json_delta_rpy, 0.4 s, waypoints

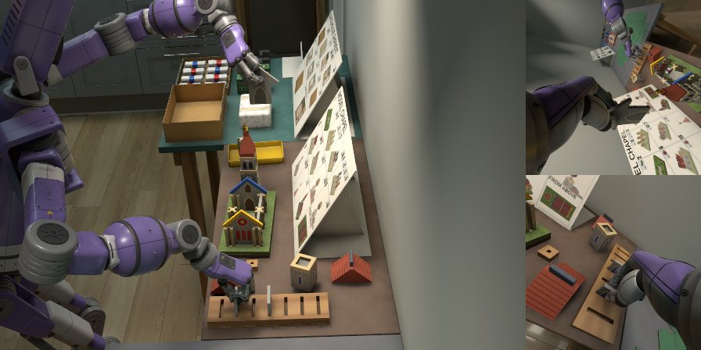R 337 -500 54, 0 0 -100, 86 -51 0, 1, tips 15 35 125, 24 51 125, 7 51 126, -9 34 67. L 612 -144 381, 54 -34 -77, 54 84 1, 1, tips 16 -38 124, 23 -54 125, 9 -54 125, -9 -34 65. Base. Camera -103 -1550 1166, 37 74 -57, 87 -49 -7

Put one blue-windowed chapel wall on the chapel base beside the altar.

{"right": {"position": {"x": 0.0, "y": 0.0, "z": 20.0}, "rotation": {"roll": -0.1, "pitch": -0.5, "yaw": 0.5}, "grip": 0.00, "thumb": {"thumb_x": 3.5, "thumb_y": 33.0, "thumb_z": -15.1}, "index": {"index_x": -4.9, "index_y": -15.6, "index_z": -7.2}, "middle": {"middle_x": -1.7, "middle_y": -15.7, "middle_z": -9.8}, "ring": {"ring_x": 0.0, "ring_y": 0.0, "ring_z": 0.1}}, "left": {"position": {"x": -0.3, "y": -0.3, "z": -0.2}, "grip": 0.00, "thumb": {"thumb_x": 3.3, "thumb_y": -27.4, "thumb_z": -12.8}, "index": {"index_x": -2.3, "index_y": 13.2, "index_z": -6.1}, "middle": {"middle_x": -3.5, "middle_y": 12.9, "middle_z": -7.0}, "ring": {"ring_x": 0.0, "ring_y": 0.0, "ring_z": 0.1}}, "base": {"forward": 0.0, "left": -0.4, "turn_left": 0.0}}
